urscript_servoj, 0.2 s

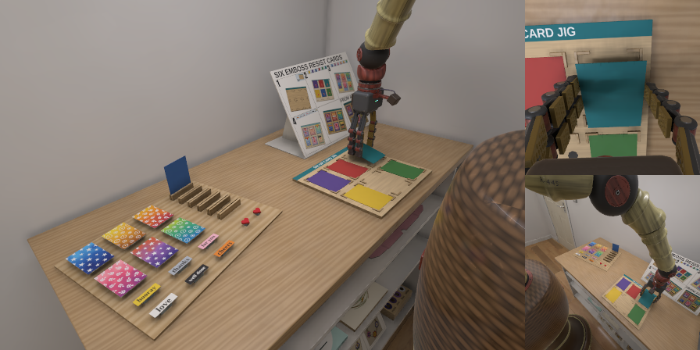R joints 42 46 43 52 0 39 -39, 544 -455 47, 0 0 -100, -4 -100 0, 76. Torso joints 410. Base. Camera 118 435 489, 61 -62 -49, -73 -68 -5
servoj([0.7252, 0.7996, 0.7456, 0.9066, -0.0019, 0.6819, -0.6797])
rq_move(109)
set_torso([0.410])
set_base([0.000, 0.000, 0.0000])

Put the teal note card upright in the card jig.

servoj([0.7221, 0.8218, 0.7418, 0.8935, -0.0023, 0.6762, -0.6763])
rq_move(112)
set_base([0.000, 0.000, 0.0003])
